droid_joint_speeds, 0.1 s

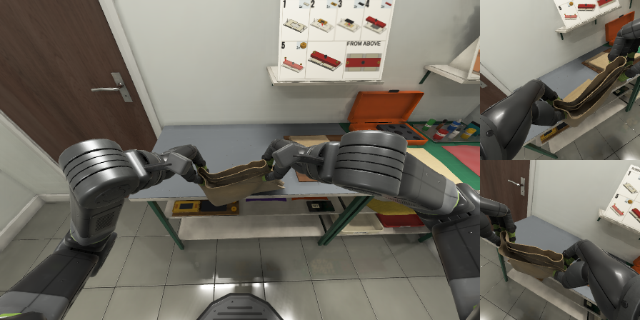R joints 69 40 -48 142 53 -94 80, 376 -63 268, 10 36 -93, 98 14 16, 1, tips 16 39 124, 22 55 126, 3 55 125, -13 49 122, -28 51 109. L joints 45 25 -24 144 41 -111 58, 380 91 250, 12 -35 -93, -98 11 -16, 2, tips 13 -37 126, 20 -54 126, 4 -55 128, -13 -47 122, -28 -49 110. Torso joints 271. Base. Head 0 41. Camera 105 0 584, 71 0 -70, 0 -100 0

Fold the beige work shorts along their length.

[0.04, -0.01, 0.03, 0.02, 0.06, -0.04, 0.03, 1.00, 0.000, 0.000, 0.000, 0.000, 0.000, 0.000, 0.000, 0.000, 0.000, 0.000, 0.000, 0.000, 0.000, 0.000, 0.000, 0.07, 0.08, -0.08, 0.03, 0.03, 0.03, 0.14, 1.00, 0.000, 0.000, 0.000, 0.000, 0.000, 0.000, 0.000, 0.000, 0.000, 0.000, 0.000, 0.000, 0.000, 0.000, 0.000, 0.001, 0.000, 0.000, 0.00, 0.00, 0.00]
